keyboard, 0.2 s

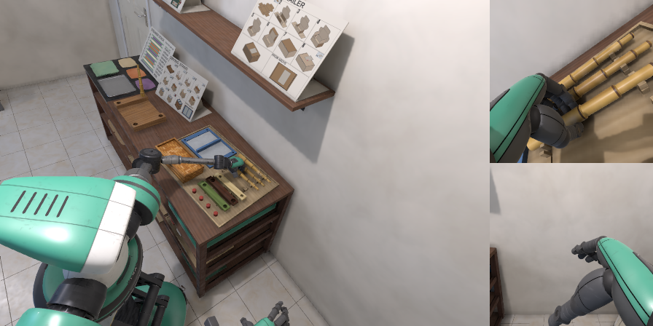R 155 851 221, 19 77 62, 88 -41 24, 96, tips 15 -12 123, 21 106 124, 4 106 125, -13 107 122, -28 104 102. L 110 1161 1028, 17 97 17, -70 24 -67, 19, tips 15 -29 124, 21 -63 125, 4 -64 125, -12 -64 122, -28 -61 109. Base. Camera 1191, 9 72 69, 99 -12 0

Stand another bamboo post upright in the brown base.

L> r9 x15
